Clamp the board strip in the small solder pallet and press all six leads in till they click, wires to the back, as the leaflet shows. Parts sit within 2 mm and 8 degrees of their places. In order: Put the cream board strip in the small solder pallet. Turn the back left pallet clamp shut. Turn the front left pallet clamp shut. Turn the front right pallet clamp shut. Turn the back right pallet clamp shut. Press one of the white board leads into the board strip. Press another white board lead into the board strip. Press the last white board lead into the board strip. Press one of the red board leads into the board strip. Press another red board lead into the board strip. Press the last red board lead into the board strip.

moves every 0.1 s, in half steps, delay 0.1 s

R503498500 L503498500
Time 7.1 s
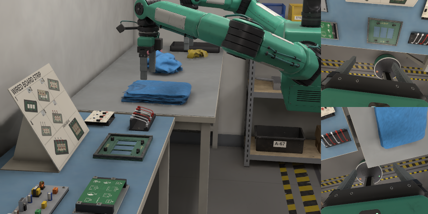C516 R532594827500600500520499598110e598551890 L492593680499600500520500598110e560553618

B502501505
B505505517
B511511533
B516516547
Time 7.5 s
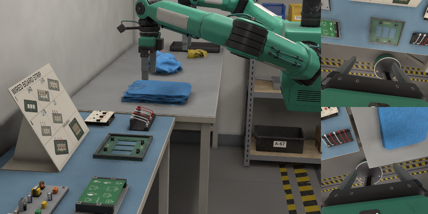C516 R526594821500600500516500599110e589551886 L494592672499600500515500599110e564553612

B519520559
B521523567
B522524570
B522523570
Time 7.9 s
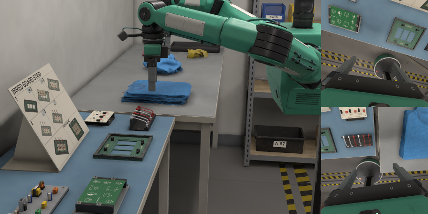C516 R503594787500600501497499600110e553551863 L499593634499600500496500600110e580553590

B520521564
B517517554
B513513541
B508508525
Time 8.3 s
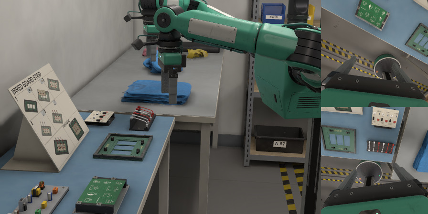C516 R490594755500600501481499598110e527551840 L511593604499600501480499598110e598553574

hold
hold
hold
hold
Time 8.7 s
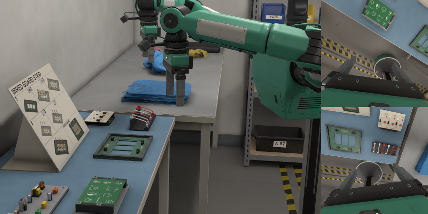C516 R490594753500600500479500598110e525551837 L513592603499600500479500598110e600553572

R500500497
hold
hold
hold
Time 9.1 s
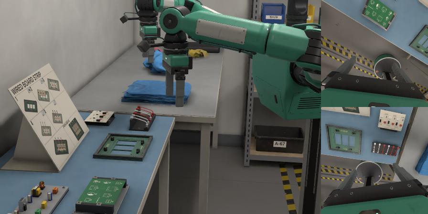C516 R489594753500600501479499598110e525551837 L512593602499600500479500598110e600553572

R486510509500490500500
R465524517500478500500
R443540527500466500500
R429550533499458501500
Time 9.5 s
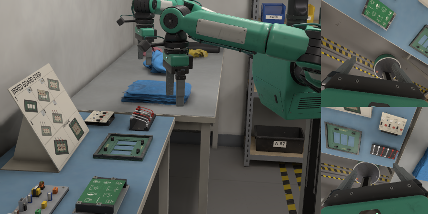C516 R483599756500600501465499594110e524555838 L513593602499600500479500598110e599553572

R424556536499452501500
R421556536499450501500e485532492
R421556536500452503500e484528488
R421554536500452503500e481528482
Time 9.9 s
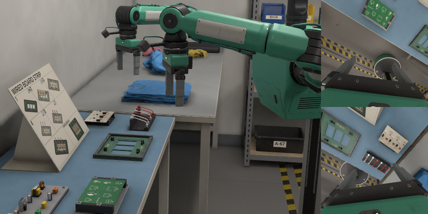C516 R466611763500600500435500576110e521562837 L512593602499600500479500598110e600553572

R422556535501452501500
R421558536500450503500
R421560533499450501500
R425564532499450501500
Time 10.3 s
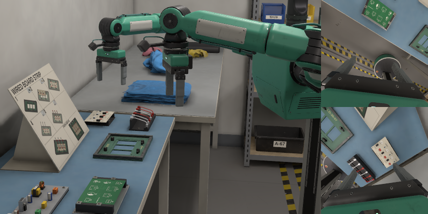C516 R449624771501600500412501548110e517570833 L512593602499600500479500598110e600553572

R433572528500450503500
R446580524500454503500e480536468
R468580514500464503500
R487574505500474503500
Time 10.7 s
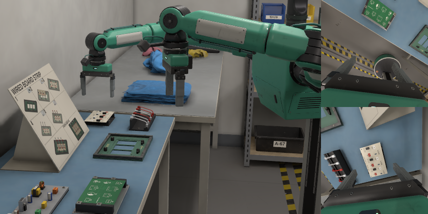C516 R437640775501600500402501517110e514577828 L512593602499600500479500598110e600553572

R500554500
R503534500
R503514500
R501502501500500500500
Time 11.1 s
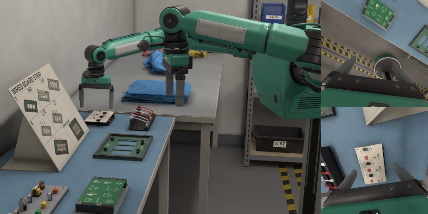C516 R437649775500600500401500512110e513582828 L512593602499600500479500598110e600553572

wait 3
R503498500
hold
R504496498
hold
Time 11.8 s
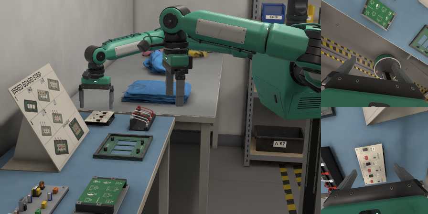C516 R437649775500600500401500512110e513582827 L512593602499600500479500598110e600553572

hold
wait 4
R509512508500500500494
R516528515
R516540515500502500500
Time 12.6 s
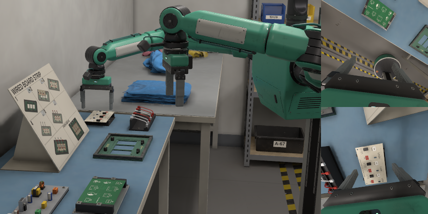C516 R439652777500600500401500512104e514583829 L512593602499600500479500598110e600553572

R510538509
R507530504e499508499
R504518501
hold
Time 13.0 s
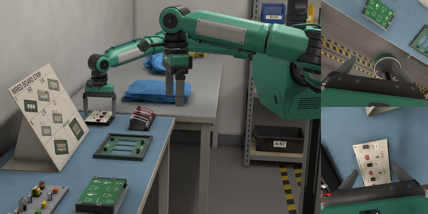C516 R440658778500600500401500513104e514585830 L512593602499600500479500598110e600553572

R501500501
R501500501499500501477
hold
hold
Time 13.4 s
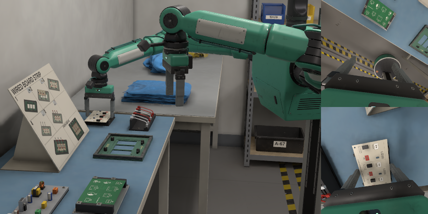C516 R440659778500600500401500513089e515585830 L512592602499600500479500598110e600553573

hold
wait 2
R503476500
R506454497
R518440481
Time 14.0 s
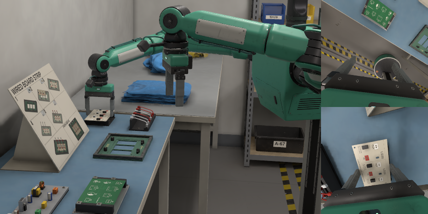C516 R440654777500600500401500513089e515583831 L512593602499600500479500598110e600553572

R534438460
R548456438
R557476425e492486485
R563492419e488486475
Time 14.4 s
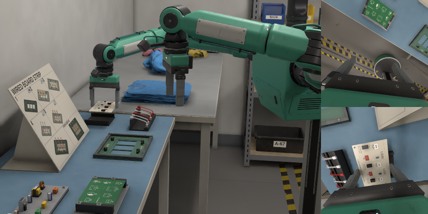C516 R449646765499600500401499513089e515579831 L513592602499600500479500598110e600553572

R561496418
R560500414
R553498413
R548502409
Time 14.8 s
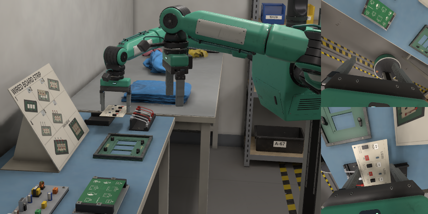C516 R461645747499600500401499513089e512578824 L512592602499600500479500598110e600553573

R540502406501498499500e474498433
R531504401e472498421
R524504400e475504418
R520506401497500500500e479508419
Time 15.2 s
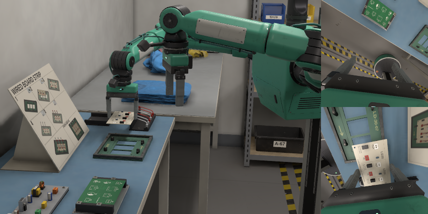C516 R468647727500600501401500512089e507578809 L512593602499600500479500598110e600553572

R518504400e482508413
R518506400e486510411
R518514406e489516408
R514528426e494520424
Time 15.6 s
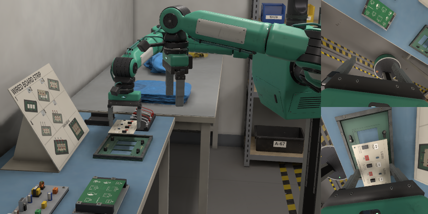C516 R471649705500600500401500512089e504580791 L512593602499600500479500598110e600553572

R509538449499498501500
R505536477
R504528496
R503514503
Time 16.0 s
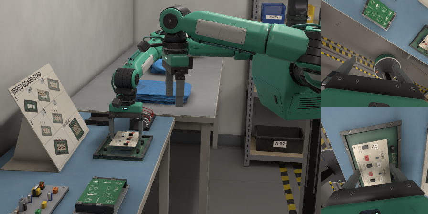C516 R472657698500600500401500511089e504584784 L512593602499600500479500598110e600553572

hold
hold
hold
hold
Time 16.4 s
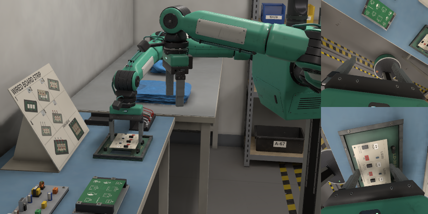C516 R472657698500600500401500511089e504584784 L513593602499600500479500598110e600553572

R500498503
R499498504
hold
hold
hold
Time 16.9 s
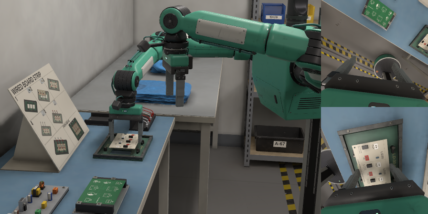C516 R472657698500600500401500511089e504584784 L512593602499600500479500598110e600553572

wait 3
R497502503500502500500
R493508502
R496514502
R499514501
R500512503
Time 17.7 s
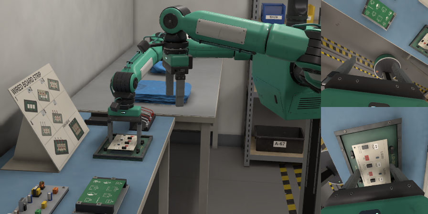C516 R471660698500600500401500512089e504586784 L512593602499600500479500598110e600553572

R501508501
R501506501
hold
R501500501
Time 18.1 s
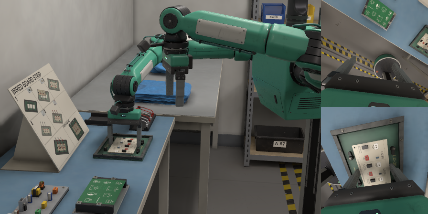C516 R471662698500600500401500512089e504587783 L512593602499600500479500598110e600553572

hold
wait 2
R503498503499500501511
hold
hold
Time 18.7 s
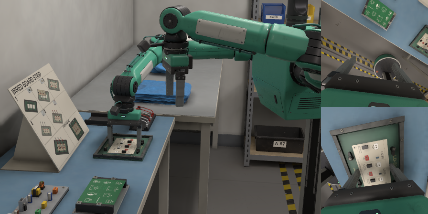C516 R471662698499600499401499512100e504587784 L512593602499600500479500598110e600553572

R500498503
hold
hold
hold
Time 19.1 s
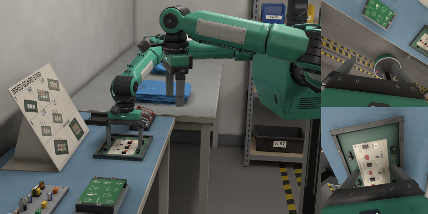C516 R471662698499600499401499512100e504587784 L512593602499600500479500598110e600553572

R503476500500500494500
R500458494499502489500
R483462477499502480500
R473482462496500475500
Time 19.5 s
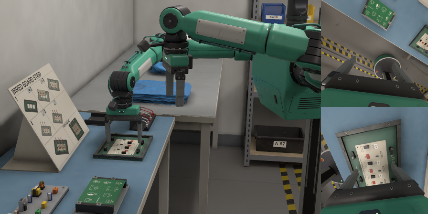C516 R469656696507600499401507513100e504586780 L513592602499600500479500598110e600553572

R477504468498500482500
R491516486
R503514497
R510506501e501498496
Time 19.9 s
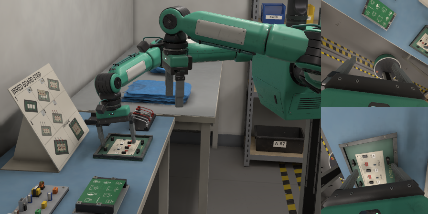C516 R466658691515599498402516513101e505590772 L512593602499600500479500598110e600553572

R518504501
R521504498
R524502492499500499500
R522500491
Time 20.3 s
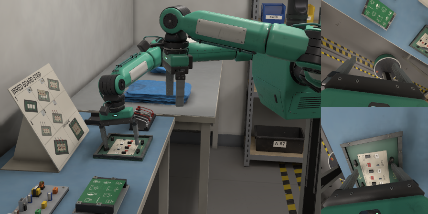C516 R470659690515599498402515513101e504589773 L512593602499600500479500598110e600553572

R518498489
R512498490
R505498494
R501498499
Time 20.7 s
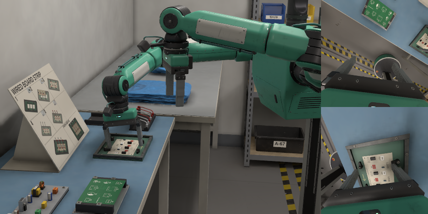C516 R472659688516599498402516513100e505590772 L513593602499600500479500598110e600553572

hold
hold
R500484503500500506500
R501474501501500514500
R501476490502500524500
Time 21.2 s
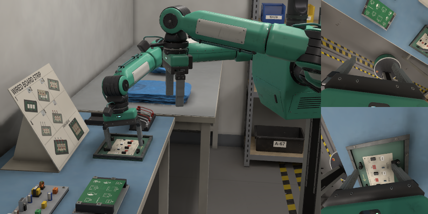C516 R472657688513599498402513513100e504587773 L512593602499600500479500598110e600553572

R500488479504500531500
R500496470504500534500
R500500470504500534500e504480466
R500508479502500521500e504490471
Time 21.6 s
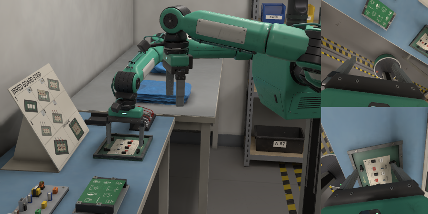C516 R472656683491600501401491513100e505582769 L513593602499600500479500598110e600553572

R501514490
R497514500
R492508503500500500500
R486504506
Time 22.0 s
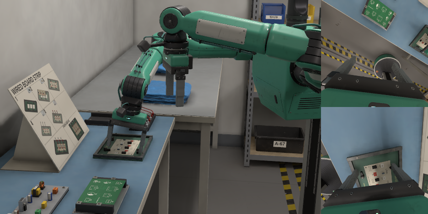C516 R471658681485599502402485513100e505583767 L512593602499600500479500598110e599553572

R482504508
R478502512
R479500514
R487498515
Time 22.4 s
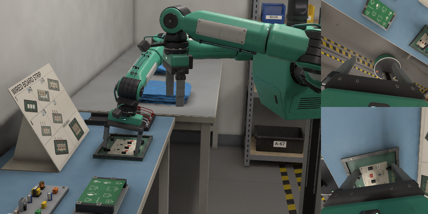C516 R467659682485599502402485513100e505584767 L513593602499600500479500598110e600553572

R492498515
R499496510
hold
R503498503
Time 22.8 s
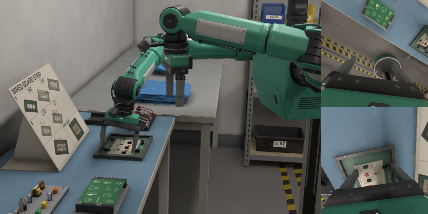C516 R465659684484599502402484513100e505584769 L512593602499600500479500598110e600553572

hold
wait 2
R505482507
R511470518
R525474547e495474550
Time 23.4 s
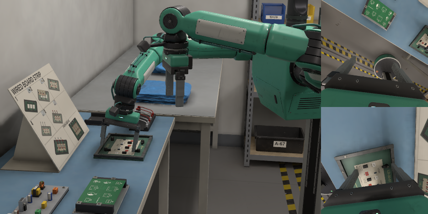C516 R466656685484599502402484513100e505583771 L512593602499600500479500598110e600553572

R537490578
R539498585
R533502574
R523510548
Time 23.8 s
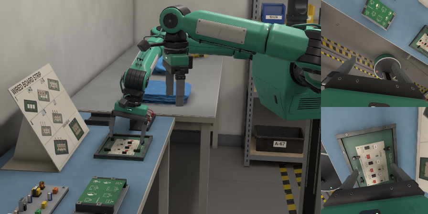C516 R474655701484599501402484513100e504579788 L512592602499600500479500598110e600553572

R511518521
R499516507
R492510506
R486504506
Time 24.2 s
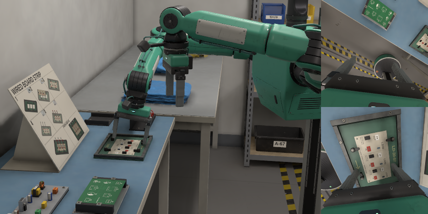C516 R474659704485599502402484513100e504581790 L512593602499600500479500598110e600553572

R480502507
R479502511
R481500512
R487498515
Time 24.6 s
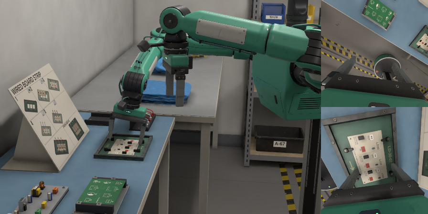C516 R470659705485599502402485513100e504582790 L512593602499600500479500598110e600553572

R494498516
R498498511
hold
hold
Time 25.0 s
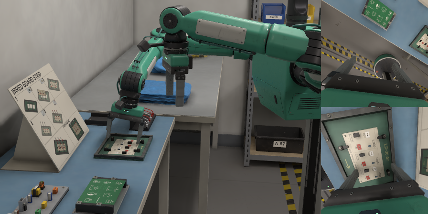C516 R468659707485599502402485513100e504582792 L513593602499600500479500598110e600553572

hold
R502484504500500494500e500490494
R502470510498500487500
R504474525496500478500
R508490542496500469500
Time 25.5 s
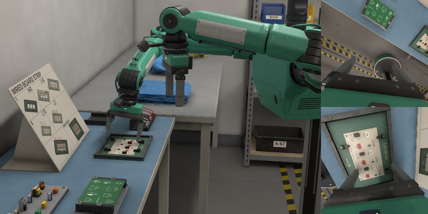C516 R468655708491600501401491513100e504580794 L513593602499600500479500598110e600553572

R506498549494500465500
R504500547494500468500
R503510532496500480500
R502518518
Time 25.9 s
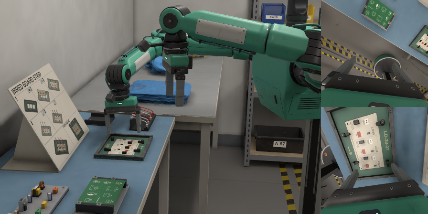C516 R469656718514599497402514513100e505585800 L512593602499600500479500598110e600553572

R507516507
R511510502
R518504498
R524504498
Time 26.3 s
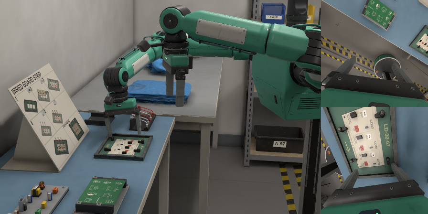C516 R471659719515599497402515513101e505586801 L513593602499600500479500598110e600553572

R524502495e500496497
R522500491
R516498488
R511500488
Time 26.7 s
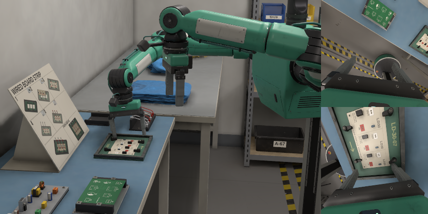C516 R475659717515599497402515513100e505585801 L512593602499600500479500598110e600552572

hold
hold
R501498501500498500500
hold
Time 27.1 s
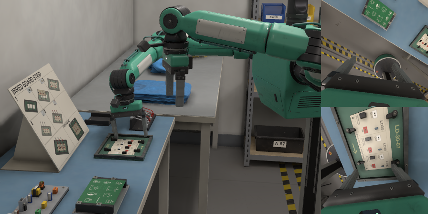C516 R476659716515599498402515514100e505586800 L512593602499600500479500598110e600552572

R501494501500500500500
R501478501500504500500
R502460504500510500460
R502448510503530503460
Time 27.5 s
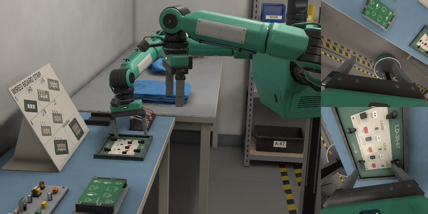C516 R476657715515599498402515515099e505584800 L512593602499600500479500598110e600552572

R505446515504550504460
R508454529504560504460e509468538
R515468543504562504474e511474545
R518484552506562503500e515480555
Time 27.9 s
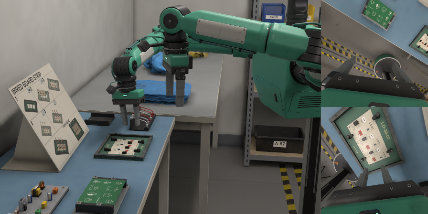C516 R477647720511599496414512549022e507577808 L513593602499600500479500598110e600552572

R520494556506562503500e517484553
R520498556506562503500
R521498557504564504500
R521498557504562504500
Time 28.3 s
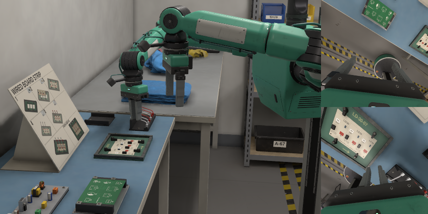C516 R481646731506600496444507583022e510574820 L512593602499600500479500598110e600552572

R521500557506562503500
R520500556506562503500e520490543
R520500556506560503500e522486541
R521500557504552504500
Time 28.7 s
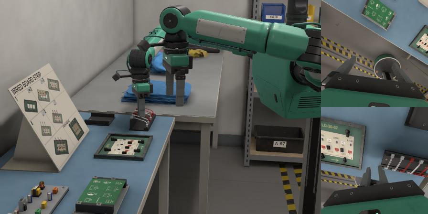C516 R485646743502600498487502599022e515572831 L512592602499600500479500598110e600552572

R522506553503540503500
R514512535501524501500
R506516517
R502512507
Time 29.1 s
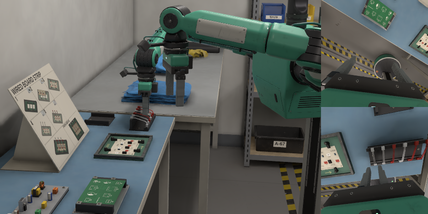C516 R488648751499600499512501599022e519573837 L513592602499600500479500598110e600552572

hold
hold
hold
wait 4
R503514500500502500500
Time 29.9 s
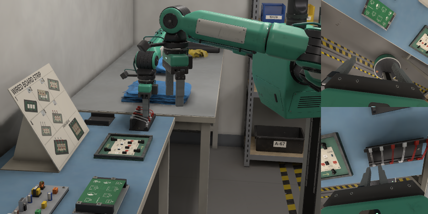C516 R488649752500600500511500599022e519573837 L512593602499600500479500598110e600552572

R503528497
R503538497500502500500
R501538499
R503532503
